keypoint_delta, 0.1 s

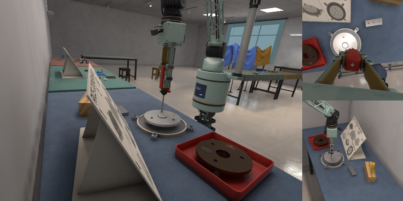R 76 140 748, 0 100 -1, -22 0 97, 41. Camera 336, 2 30 95, 100 -8 0

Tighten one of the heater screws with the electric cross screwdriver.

R499506500499500512505500488
